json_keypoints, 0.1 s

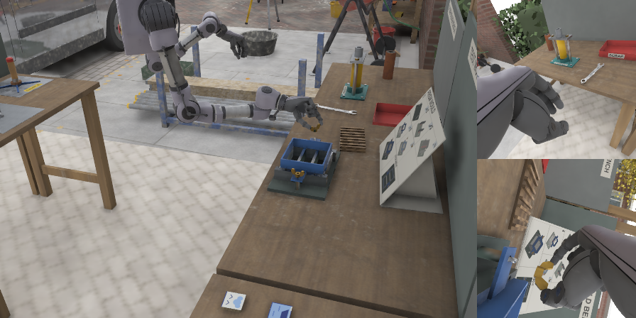R 565 -376 136, 25 -90 -37, 97 21 14, 27, tips 15 15 124, 23 70 125, 5 45 63, -12 43 56, -28 40 51. L 471 302 212, 17 -34 -93, -95 -32 -5, 20, tips 16 -30 124, 22 -65 125, 5 -64 126, -12 -65 122, -32 -65 109. Base. Camera -120 -1809 890, 22 84 -50, 96 -27 -3
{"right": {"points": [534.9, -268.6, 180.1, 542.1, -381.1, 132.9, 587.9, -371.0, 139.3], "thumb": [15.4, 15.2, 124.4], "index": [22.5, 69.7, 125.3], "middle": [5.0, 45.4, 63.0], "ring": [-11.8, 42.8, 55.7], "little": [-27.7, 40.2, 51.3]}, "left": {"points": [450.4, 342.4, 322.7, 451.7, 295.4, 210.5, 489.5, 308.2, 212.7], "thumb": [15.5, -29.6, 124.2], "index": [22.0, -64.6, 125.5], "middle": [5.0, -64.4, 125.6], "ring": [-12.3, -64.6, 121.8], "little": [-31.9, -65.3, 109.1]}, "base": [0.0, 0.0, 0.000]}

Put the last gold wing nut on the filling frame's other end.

{"right": {"points": [537.6, -257.3, 155.5, 552.9, -371.4, 118.2, 583.8, -364.3, 122.9], "thumb": [17.1, 26.7, 123.4], "index": [21.5, 59.1, 123.4], "middle": [5.0, 45.2, 63.4], "ring": [-11.6, 42.8, 56.3], "little": [-27.5, 40.2, 51.2]}, "left": {"points": [450.5, 342.2, 322.7, 451.6, 295.1, 210.6, 489.6, 307.9, 212.7], "thumb": [15.5, -29.2, 125.0], "index": [21.7, -64.6, 125.5], "middle": [5.0, -65.3, 125.7], "ring": [-12.6, -64.6, 121.9], "little": [-32.1, -64.8, 109.1]}}
